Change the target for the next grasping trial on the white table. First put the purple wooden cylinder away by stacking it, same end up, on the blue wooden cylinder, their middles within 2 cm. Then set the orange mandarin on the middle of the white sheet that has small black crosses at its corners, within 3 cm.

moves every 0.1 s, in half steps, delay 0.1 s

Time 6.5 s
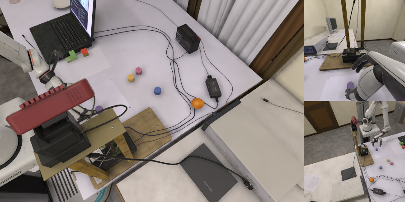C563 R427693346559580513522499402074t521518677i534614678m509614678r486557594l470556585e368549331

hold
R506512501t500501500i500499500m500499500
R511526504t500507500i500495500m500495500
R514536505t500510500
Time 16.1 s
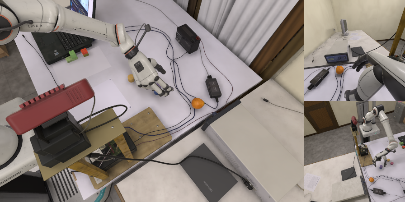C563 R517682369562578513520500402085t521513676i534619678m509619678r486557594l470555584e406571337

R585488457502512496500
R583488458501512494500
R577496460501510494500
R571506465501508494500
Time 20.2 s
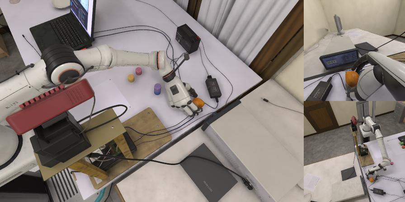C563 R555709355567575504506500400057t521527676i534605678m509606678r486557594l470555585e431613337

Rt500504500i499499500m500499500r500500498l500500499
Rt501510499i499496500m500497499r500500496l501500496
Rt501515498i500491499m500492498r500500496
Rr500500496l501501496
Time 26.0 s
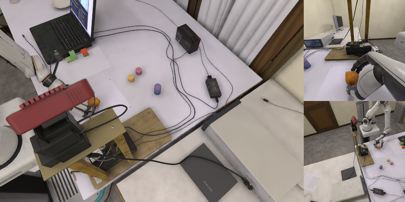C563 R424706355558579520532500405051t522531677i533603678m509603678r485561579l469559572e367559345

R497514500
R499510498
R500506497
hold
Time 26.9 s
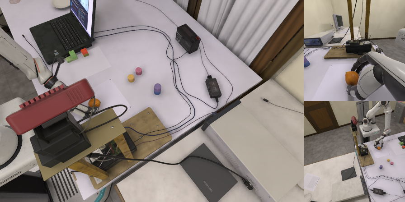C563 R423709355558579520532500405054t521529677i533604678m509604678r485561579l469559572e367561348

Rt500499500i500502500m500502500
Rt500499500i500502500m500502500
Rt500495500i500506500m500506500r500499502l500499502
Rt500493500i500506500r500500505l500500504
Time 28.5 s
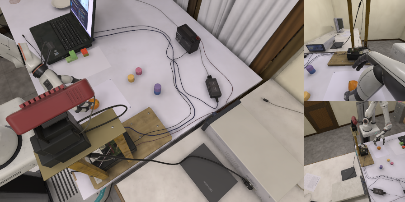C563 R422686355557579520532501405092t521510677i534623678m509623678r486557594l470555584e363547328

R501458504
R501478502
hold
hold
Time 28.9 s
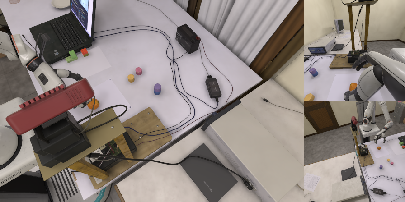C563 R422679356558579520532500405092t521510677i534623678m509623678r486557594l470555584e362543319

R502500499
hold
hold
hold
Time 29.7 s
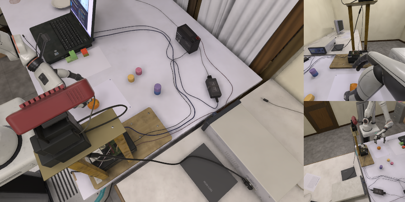C563 R422679356558579520532500405092t521510677i534623678m509623678r486557594l470555584e362544319

done
